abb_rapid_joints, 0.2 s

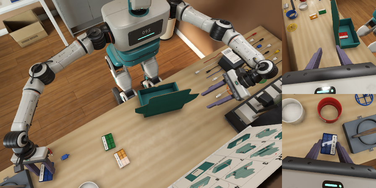R joints 81 80 -78 51 -90 68 -7, 477 -742 59, 38 -15 -91, -37 -93 0, 57. L joints 97 16 -76 33 -59 100 -79, 589 84 209, -18 -62 -76, -97 26 1, 56. Torso joints 231. Base. Camera 718 -350 929, -39 22 -90, 49 87 0
T_ROB_R: MoveAbsJ [81.5,79.6,-78.4,51.3,-90.1,67.6,-7.4], vmax, fine, tool0;
T_ROB_R: g_MoveTo 57.2;
T_ROB_L: MoveAbsJ [97.0,16.1,-76.4,33.2,-58.5,100.3,-79.1], vmax, fine, tool0;
T_ROB_L: g_MoveTo 55.9;
Set_torso [231.1];
Set_base [0.0,0.0,0.0];

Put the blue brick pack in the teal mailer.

T_ROB_R: MoveAbsJ [83.2,83.3,-77.5,65.5,-94.4,70.9,3.3], vmax, fine, tool0;
T_ROB_R: g_MoveTo 50.5;
T_ROB_L: MoveAbsJ [97.0,16.0,-76.4,33.0,-58.5,100.4,-79.1], vmax, fine, tool0;
Set_base [-0.2,0.0,0.0];
